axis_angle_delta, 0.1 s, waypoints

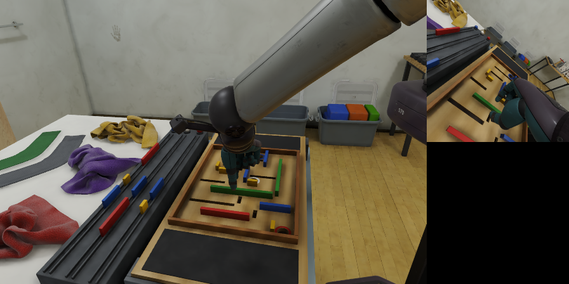R 475 -82 110, 1 0 -100, -30 -95 0, 13, tips 15 28 124, 15 66 125, 6 44 71, -10 41 63, -22 40 57. Base. Camera 561 451 481, -7 -89 -45, -99 11 -6

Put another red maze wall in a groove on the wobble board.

position: 7.2 0.5 1.8; rotation: 0.00 0.01 1.00 22.0; gripper: 1.3; thumb: 0.0 0.0 0.0; index: 0.0 0.1 0.0; middle: 0.0 0.0 0.3; ring: 0.0 0.0 0.2; little: 0.0 0.0 0.0
base: 0.1 0.1 0.0
